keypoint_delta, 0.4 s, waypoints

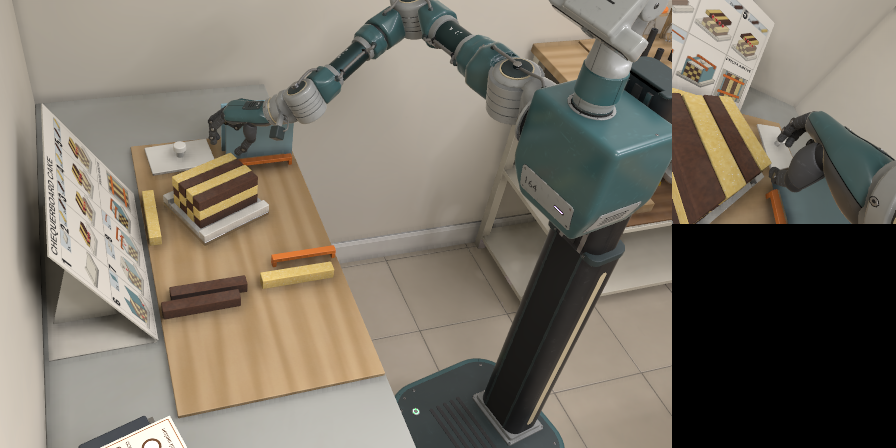R -145 1004 1301, -33 94 10, -91 -35 23, 40, tips 15 19 124, 24 74 125, 6 74 125, -10 40 66, -21 39 60. Base. Camera 1128, 7 68 73, 100 -10 0

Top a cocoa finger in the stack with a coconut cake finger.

R466449479519502495514511484t500500500i500500500m500500500l500500500 B500500500
